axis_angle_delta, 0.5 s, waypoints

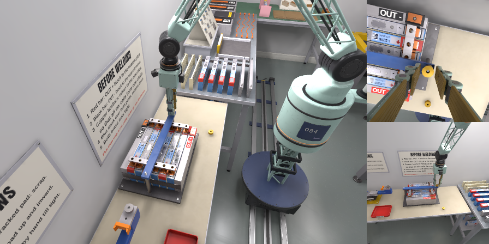R 240 -727 184, 0 0 -100, -100 -7 0, 39. Camera 1043 -472 904, -70 -17 -70, -24 97 0

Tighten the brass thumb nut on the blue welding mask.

position: 0.0 0.0 0.0; gripper: 0.0
